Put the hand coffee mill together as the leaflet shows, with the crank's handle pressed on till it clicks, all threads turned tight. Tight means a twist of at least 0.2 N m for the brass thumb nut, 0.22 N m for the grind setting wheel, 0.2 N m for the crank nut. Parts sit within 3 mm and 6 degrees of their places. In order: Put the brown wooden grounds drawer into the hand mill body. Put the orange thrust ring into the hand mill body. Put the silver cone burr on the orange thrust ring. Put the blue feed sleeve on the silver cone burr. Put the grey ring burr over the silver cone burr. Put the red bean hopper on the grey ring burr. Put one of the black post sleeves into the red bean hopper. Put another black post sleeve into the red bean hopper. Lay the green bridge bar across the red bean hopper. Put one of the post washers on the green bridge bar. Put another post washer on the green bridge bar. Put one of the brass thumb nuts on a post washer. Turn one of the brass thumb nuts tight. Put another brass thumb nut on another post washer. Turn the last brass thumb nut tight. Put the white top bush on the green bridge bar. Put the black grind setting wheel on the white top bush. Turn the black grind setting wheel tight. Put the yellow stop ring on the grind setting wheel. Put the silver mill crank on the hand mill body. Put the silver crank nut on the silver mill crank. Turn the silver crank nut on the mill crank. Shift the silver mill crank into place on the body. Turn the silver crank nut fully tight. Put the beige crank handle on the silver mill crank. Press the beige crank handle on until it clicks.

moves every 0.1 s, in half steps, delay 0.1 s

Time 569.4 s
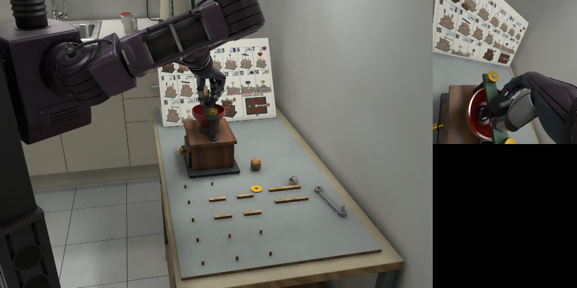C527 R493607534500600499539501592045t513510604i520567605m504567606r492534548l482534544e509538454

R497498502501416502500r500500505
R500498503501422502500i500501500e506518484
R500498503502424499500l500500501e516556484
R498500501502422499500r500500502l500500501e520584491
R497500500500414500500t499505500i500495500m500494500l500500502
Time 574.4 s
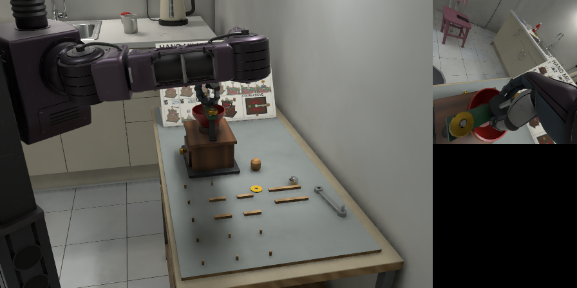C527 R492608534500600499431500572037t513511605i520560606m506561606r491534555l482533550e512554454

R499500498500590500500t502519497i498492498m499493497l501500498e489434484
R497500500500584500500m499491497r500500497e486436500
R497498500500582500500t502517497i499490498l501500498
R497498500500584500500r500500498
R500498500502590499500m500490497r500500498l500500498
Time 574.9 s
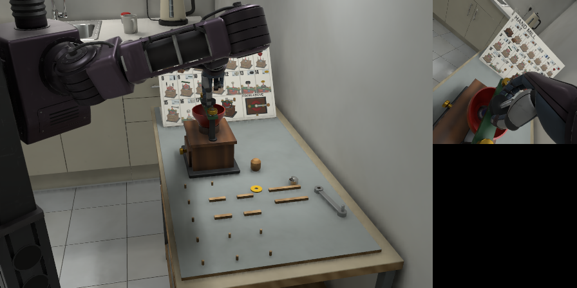C527 R492608534500600499498501600035t513514604i520561605m505561605r491534553l483533548e510540451

R497498500502604499500r500500498l500500498e497500548
R497498500500618497500
R497498500500626500500r500500498l500501498e473470604
R497498500499626498500e448436621
R497498500499622498500e423412627
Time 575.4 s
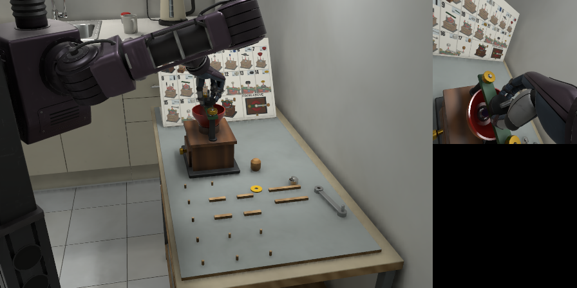C527 R493608534499600500575501566035t513514604i521561605m505561605r492533550l482533545e508538464

R496496498498608497500i498490498m500491497r500501498l500501499e416420610
R497496500500570497500
hold
R497496500500506500500e493492505
Rt504517497r500501499l500501499
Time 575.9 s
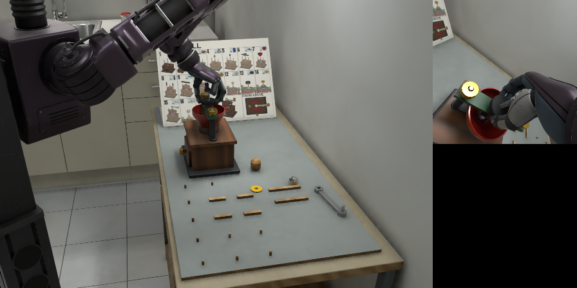C527 R493608534500600501600500502035t512514604i520560605m505561605r492534548l482535543e494525484

hold
Rt503516497i499491498m500492498
R496498501500502500500t501507499i499496499m500496499
R496498501500504500500t500499500i500501500m500501500r500499501l500499501e490490507
R496498501500474500500t500497500i500503500m500503500e498486487
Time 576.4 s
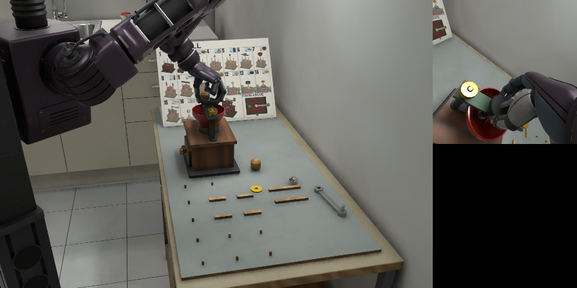C527 R493608534500600500600500501036t513513604i520561606m505561606r492535547l481535542e493524484

R496498501500426500500t500496500i500504500m500504500
R497500500498388501500t500496500i500507500m500506500r500500502l500500501e554520406
R496500498498376501500t500499500i500505500r500500505l500500503e578560380
R497500500501374502500t500501500m500502500l501499503e580592366
R498500501501376502500r500500502l501498503e558578377
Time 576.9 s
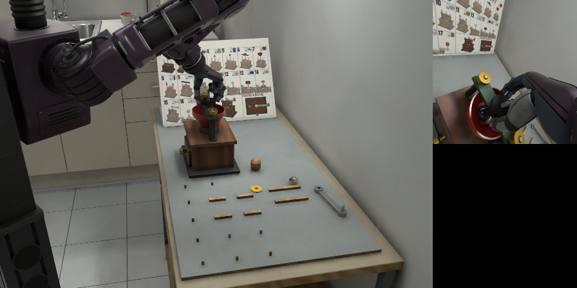C527 R492607534500600499575501566047t513509604i520568606m505568606r492534551l481534545e501527471

R500500500502388499500r500500502l501498503
R497498502502406499500l500499503
R496498501501418502500r500500502l500500502
R497498502501426502500r500500502e501502484
R500498503501426502500e513540484
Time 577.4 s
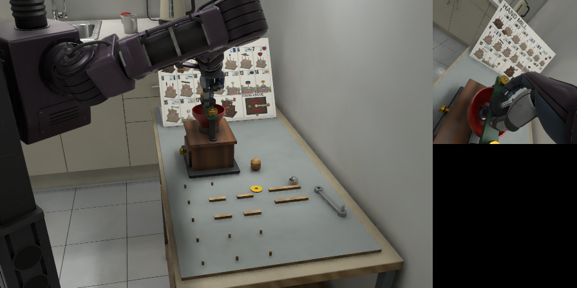C527 R492608534500600499502501600046t513510604i520568606m505568606r492534554l482533549e508536453

R498500501500426500500e521576485
R497500500500422500500t500505500i500495500m500495500l500500501e520586491
R494500499500412500500
R494498499501402502500t500505500i500495500m500494500
R494498502501420502500t499499500i500494500m500494500
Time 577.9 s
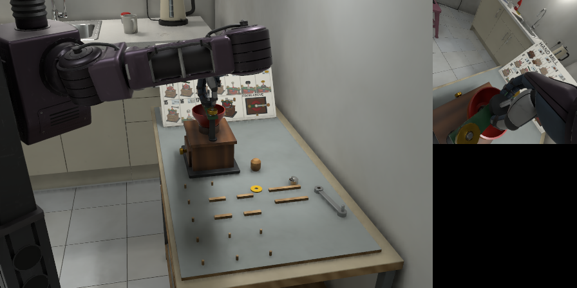C527 R493608534500600499441501581039t513513605i520564606m505564606r492534555l482533550e512550452

R495498503503458500500t499499500i500494500m500499500
R496500501502520499500t499503499i500498499m500499499
R499500498499574498500t500512498i499498499m500496498r500500499l501500499e499466460
R500500497499598498500t501517498i499496499m500494498r500500497l501500498e493438459
R497498500499592498500t503513498
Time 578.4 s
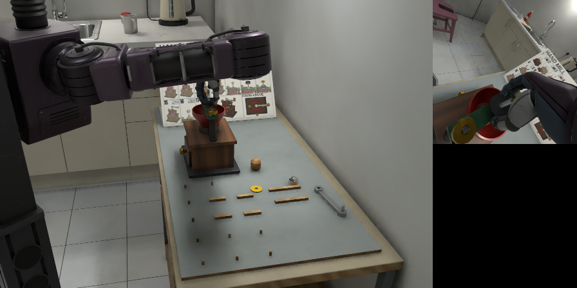C527 R493608534500600499451501587035t512514604i520562605m505561605r492534554l482533549e512549451

R496498501502582499500t503513498i499493499m500493498l501500498e484426491
R496498501500578500500t504515498i499492499m500492498r500500498l501500498
R494498499500578500500t504516497i499492498r500500498
R496500501500582500500r500500498l500500498
R496498501500590497500r500500498l500500498
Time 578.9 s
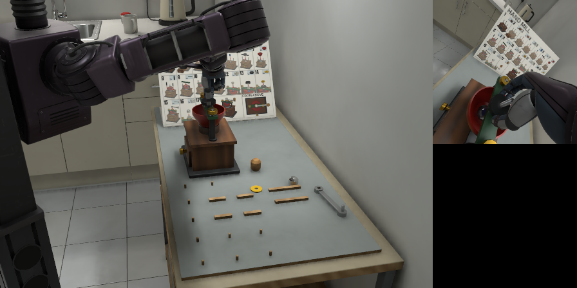C527 R493608534500600499508501600035t512514604i520562605m505561605r492534551l483533547e509538451

R496498501500606497500
R496498501500618497500t505516497r500500498l500500498e488494581
R496498501500626497500e468462608
R496498501499626498500e440428624
R496496501499622498500e415412627
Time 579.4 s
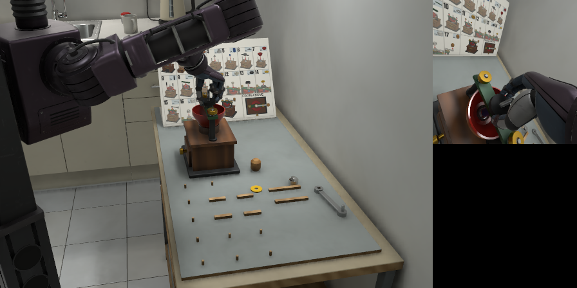C527 R493608534499600500584501555035t513514604i520562605m505561605r492534549l482533544e507537465

R497496502500600497500m500492497r499501499l500501499e417426604
R497496502499560496500
hold
hold
Rr500501499l500501500
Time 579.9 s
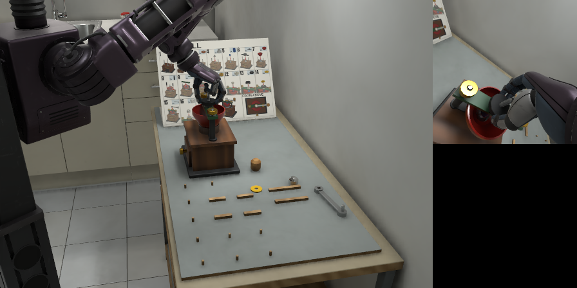C527 R493608533500600500600500501035t513514604i520562605m505561605r491534548l482534543e493524484

hold
hold
R498496504500502500500t503512498i499494499m500494498r500501500e492492503
R498496504500498500500t501504500i500498500m500498500r500501500e490488502
R498498504500458500500t500499500i500501500m500501500r500499500e503486476
R498498504500412500500t500497500i500503500m500503500r500499500e536504436
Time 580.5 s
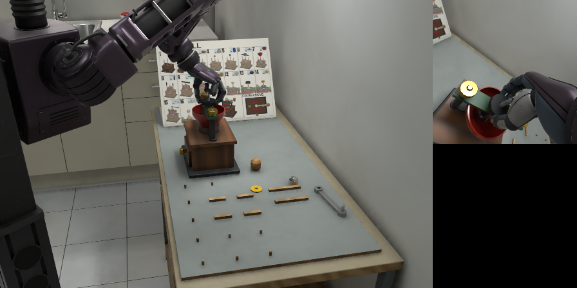C527 R493608533500600500600500501036t513514604i520562605m505561605r491536547l482535543e492523485

R495500503498382501500t500496500i500504500m500504500e572542394
R496500501498374501500t500497500e588582371
R497500500500374500500t500499500e576594367
R499500498500378500500i500501500m500502500e549576385
R497500500500390500500i500501500r500498502l500500502
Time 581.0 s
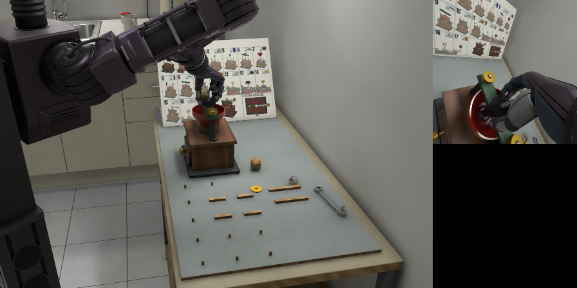C527 R492608534499600499564501577044t513510604i520566605m505566605r492535547l482535543e506533463

R496500501501404502500i500501500m500502500r500499505l500499503
R497498502501414502500i500501500l500498505
R500498503503420500500r500500503e506518484
R500498503503422500500t500501500r500500502l501499503e515558487
R498498501501424502500t500502500i500499500m500499500r500500503l501500502e519582489
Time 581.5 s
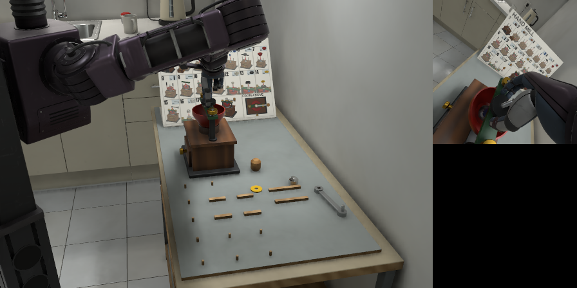C527 R492608534500600499489501599045t513510604i520568605m505568605r492534552l482533548e509538451

R497500500500412500500t500505500i500495500m500495500
R496498501500398500500t500505500
R494498502503410500500t500505500i500495500m500495500
R494498502501446502500t499499500i499500500m500495500
R496500501502506499500i500501500m500495500
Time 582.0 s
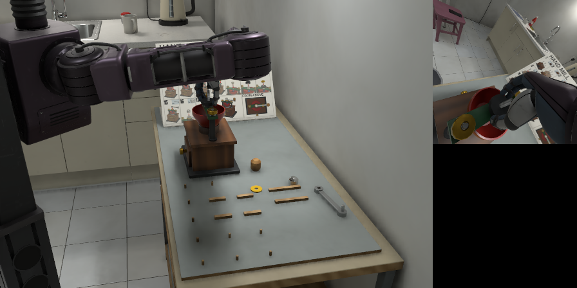C527 R493608534500600500424500565038t514512605i520563605m505563605r492534555l482533550e512555456

R497500500498564497500t499502500i500499500m500499500
R499500498499596498500t500510499i500495500m500498499e495446455
R499498498502596499500t502517498i499492499m500495498r500500498l500500498
R497498500502588499500t502518496i499492498m500492497
R496498501500584500500t503516497r500500497l501500498e487442499
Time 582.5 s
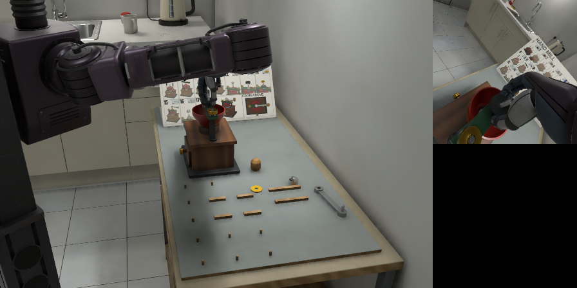C527 R493608534500600499461501592036t512514605i520562606m505562605r492534555l482533549e511547450

R496498501500582500500t503517496i499490498m500490497l501501498
R496498501500584500500r500500498
R497498500502592499500t504517496r500500498l500500498
R497498500502608499500e496500554
R498498501500620497500t506517497r500500498l500500498
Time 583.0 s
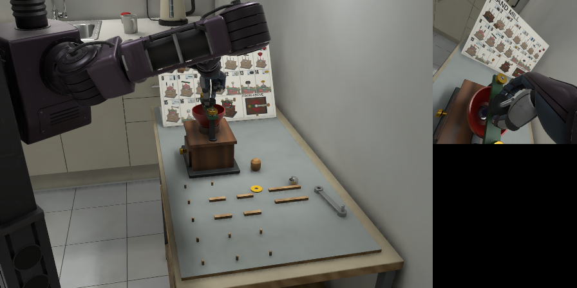C527 R493608534500600500537500593034t511515604i520562605m505562605r492534551l482533546e510540455

R497498502499626498500e471464608
R496498501499626498500e445430621
R497496500499624498500t511518497r500501498l500501499e418408628
R497496500498604497500t515519497e418424606
R496496498498562497500
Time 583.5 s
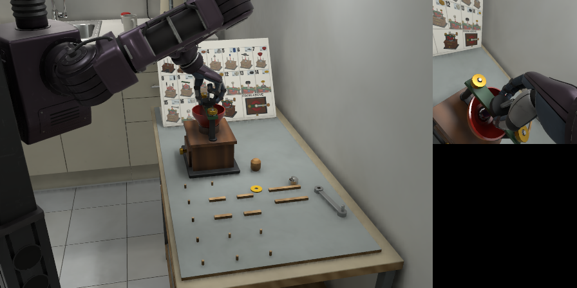C527 R493608534499600500596501529035t510514604i521561605m506562605r492534549l482534544e500530477

R497496500
R499496496500506500500t504517496m499488496r500501499l500501499
hold
hold
R497498500500500500500
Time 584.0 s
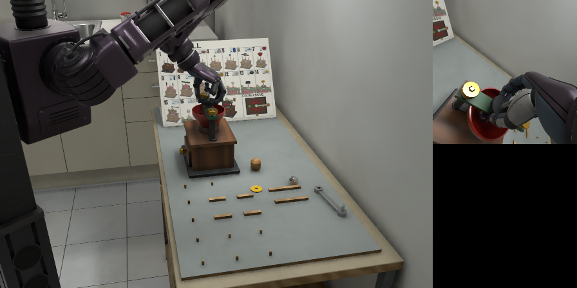C527 R493608534500600501600500503034t516515605i520560605m506562605r492535547l482535543e494525484

hold
hold
hold
R497498500500500500500
hold
hold
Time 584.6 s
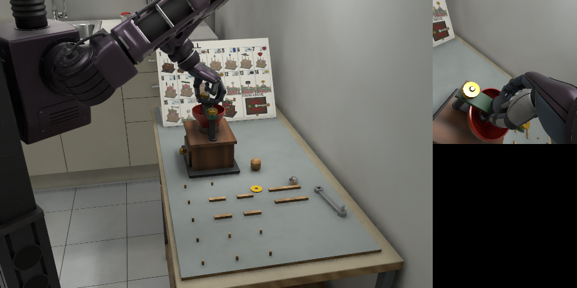C527 R493608534500600501600500504034t516514605i520560605m505562605r492535547l482535543e494525484

hold
Rt502518497m499489497r499501500
R496498498500504500500t501509499i499496500m500495499r500501500
R498496497499508498500t501500500i500499500m501500500r500499500e489490508
R497496495499488498500t501498500i500502500m500502500r500499500e486476500
R498496497497444500500t501496500i500504500m500504500
R496498498498408501500t499496500i500507500m499506500r500500501l500500501e537504428
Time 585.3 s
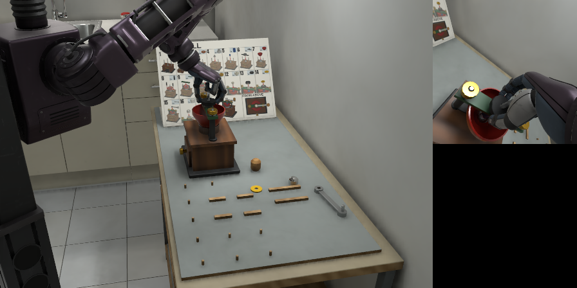C527 R493608534500600500600500509038t516512605i520562605m506563606r492535547l482535543e493523484

R496500498498392501500t498497500i500506500r500499503l501497503e569548396
R497500500501412502500t497500500m500502500r500499506l500499503e564562407
R500500500502452499500l500499505
hold
Rr500500502l501499503
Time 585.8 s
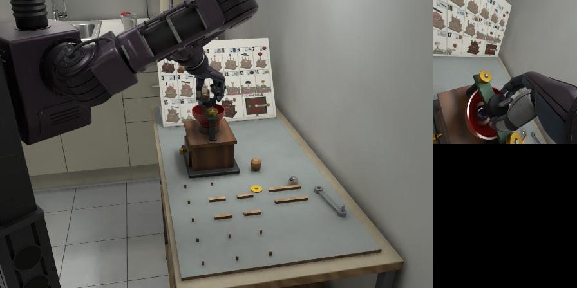C527 R493607534500600500575500566046t513510605i520568605m505568606r492534553l482533547e504530467

Rr500500502l501499502
Rl500500501
Rr500500501l500500501
R499500498r500500501
hold
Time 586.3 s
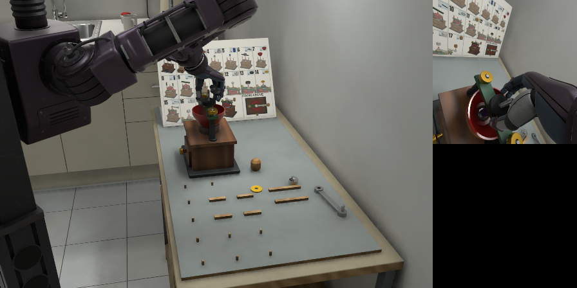C527 R493608534500600500575500566046t513510605i520568605m505568606r492534555l482533550e504530466

hold
Rt500505500i500495500m500494500
hold
R498500501i500495500m500494500
Rt500499500i500494500m500494500
Ri499494500m500499500
Rt500505499i499498500m500497499
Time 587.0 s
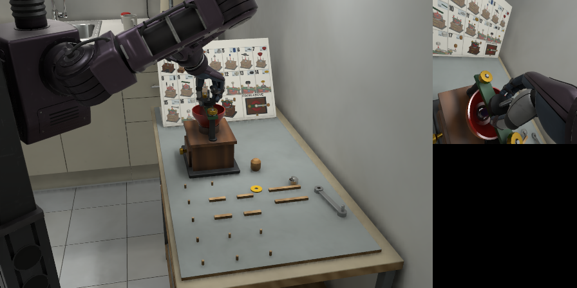C527 R493608534500600500575500566038t513512605i520563606m505562606r492534555l482533550e504530466

Rt501516497i499496498m500494497r500500498l500500498
Rt501524495i499492498m500490497l501500498
R497500500500510500500i499491498r500500497
R497498500500524500500t502523495i499489498m499489497l501500498
R498498501500538500500t503523494i499488497m499488496r500500498
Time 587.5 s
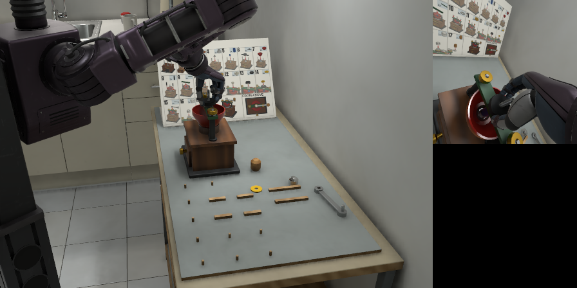C527 R493608534500600500576500565035t512514604i520562605m506561605r492534553l483533548e504531467

R500498500500544500500t504525493i498487497m499486495r500500498l500500498
R499498498500544500500t505525493i498488497r500500498l500500498e483490539
R499498496500544500500t508525494i498489498r500500498e471472542
R499498496499540498500e465466544
R499498498499530498500t511525494r500500498l500501498e470472533
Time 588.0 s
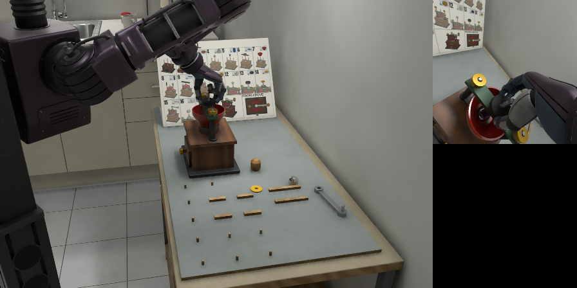C527 R493608534499600500593500537033t508514604i522560605m505561605r492533550l482533546e501529475

R497498502500520500500i497488497m500489497r500501498
R497498502500516500500
R497498502500516500500t512525494l500501499e489494515
R497498502500516500500
R497498502500516500500t513525494m499489496r499501499e483486517
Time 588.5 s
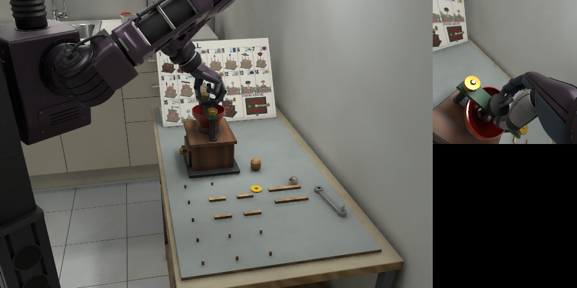C527 R493608533500600500598500520033t508515604i521560605m506560605r492534548l482534544e496525480

R497498502500516500500
R498500501500498500500t515525493i497488497e503502498
R498500501e510508490
hold
hold
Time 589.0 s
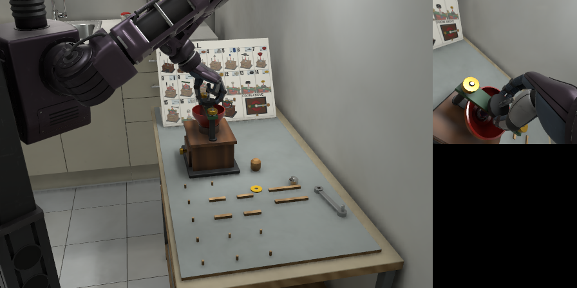C527 R493608533500600500599500516033t509514604i520561605m506560605r491535547l482535543e495524481

hold
Rt512521495i498490497m499491497r500501500
Rt505508499i499496499m500496499
Rt500499500i500501500m500501500r500499500
Rt500497500i500503500m500503500r500499500
Rt501496500i500505500m500505500
Rt503494500i500508500m500509500r500500502l500499503
